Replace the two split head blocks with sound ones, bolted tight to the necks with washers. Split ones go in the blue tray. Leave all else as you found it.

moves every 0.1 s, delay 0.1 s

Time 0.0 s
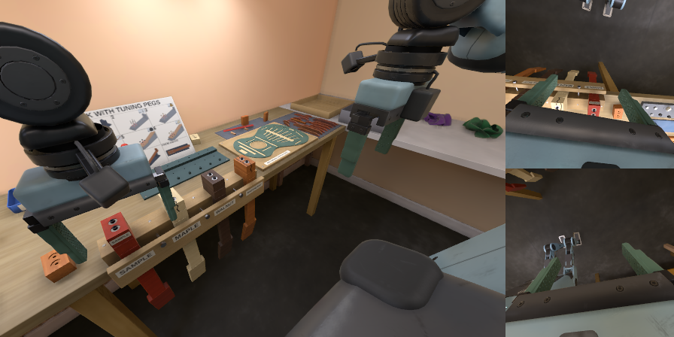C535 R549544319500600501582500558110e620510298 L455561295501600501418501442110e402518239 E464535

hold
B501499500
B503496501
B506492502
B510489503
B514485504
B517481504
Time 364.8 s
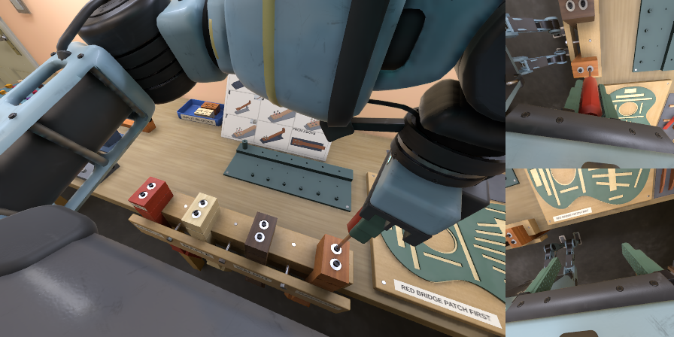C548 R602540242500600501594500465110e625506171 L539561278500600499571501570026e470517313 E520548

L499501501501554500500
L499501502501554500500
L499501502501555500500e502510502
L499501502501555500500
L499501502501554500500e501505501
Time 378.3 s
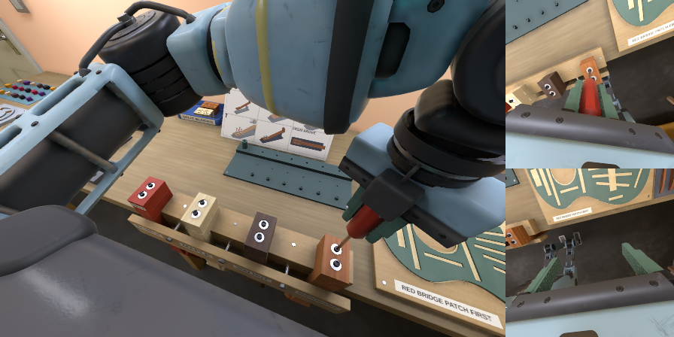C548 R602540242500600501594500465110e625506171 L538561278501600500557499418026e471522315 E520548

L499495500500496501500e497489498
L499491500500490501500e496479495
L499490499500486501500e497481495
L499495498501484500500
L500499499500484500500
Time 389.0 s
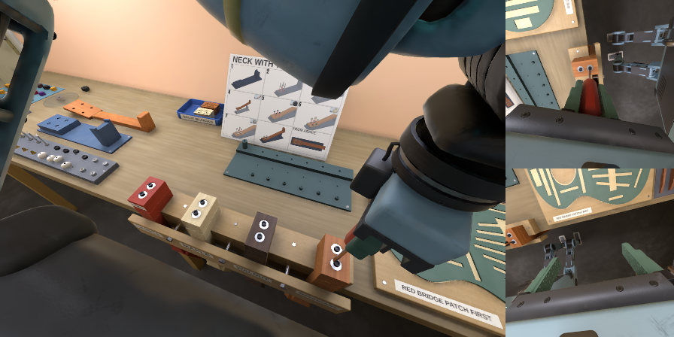C548 R602540242500600501594500465110e625506171 L535560273500600500433500426026e464489299 E520548

L502504500500523500500
L502504500499543500500e503517514
L501504501499553500500e503520515
L501504501499556500500e503521515
L501504500499556500500e505522514
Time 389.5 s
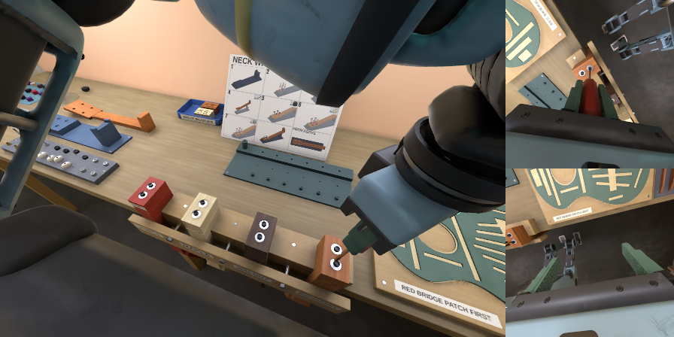C548 R602540242500600501594500465110e625506171 L536560273500600500405500470026e465495303 E520548

L501504500499552500500e504520512
L501504500499532500500
L501504500500513500500
hold
hold
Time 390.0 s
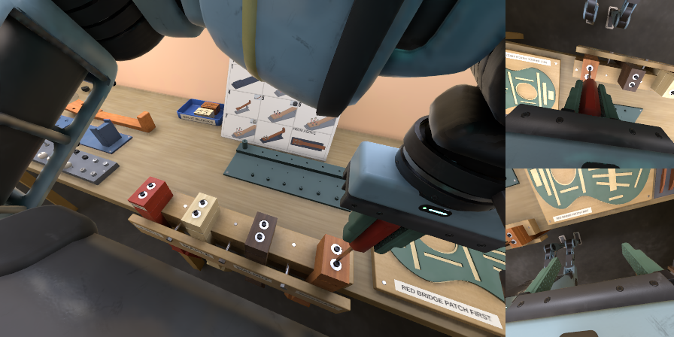C548 R602540242500600501594500465110e625506171 L537560273500600500408500539026e467502308 E520548

L500500500
L500497500499496500500
L499497500500477500500
L499498500500456500500
L499499500500447500500e495480488
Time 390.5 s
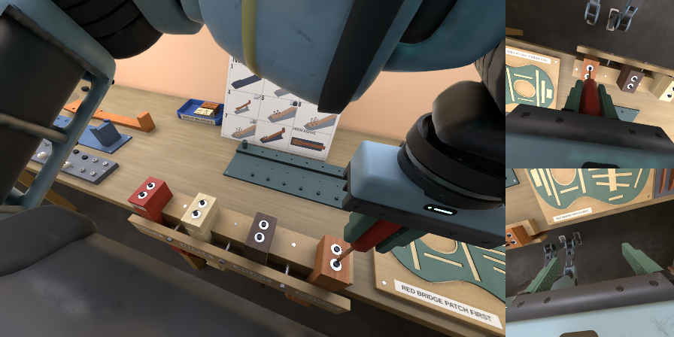C548 R602540242500600501594500465110e625506171 L536559273500600500403500526026e466501307 E520548

L499499500500445500500
L499499500501445500500
L499500499501449500500e497480485
L500500499500468500500
L501501499
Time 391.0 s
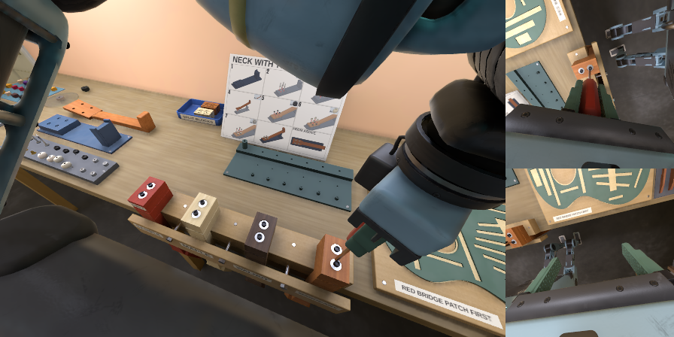C548 R602540242500600501594500465110e625506171 L536559273500600500426500433026e464490300 E520548

L501503500500498500500
L500505500
hold
hold
hold
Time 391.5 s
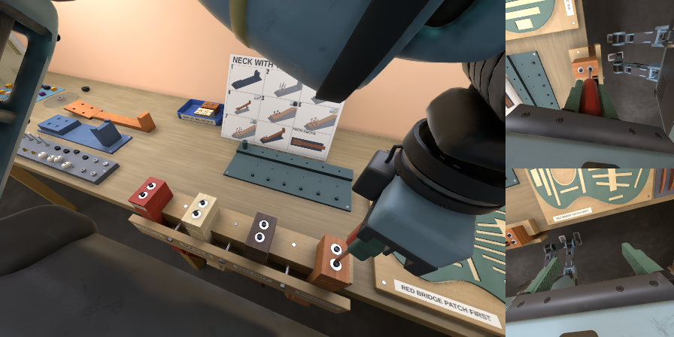C548 R602540242500600501594500465110e625506171 L536560273500600500433501425026e465490299 E520548

L500500500
L500497500
hold
L499499500
L499502500
